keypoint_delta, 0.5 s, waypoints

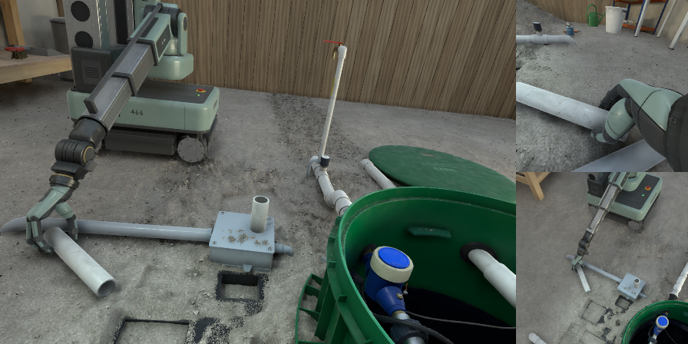R -426 506 583, 37 89 -26, -59 0 -81, 35, tips 15 19 124, 21 69 125, 4 68 125, -12 65 122. Camera 530, 5 41 91, 99 -11 0

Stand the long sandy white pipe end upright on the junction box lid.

R536439484439522505459516528t501525494i499485496m500495499r500496499
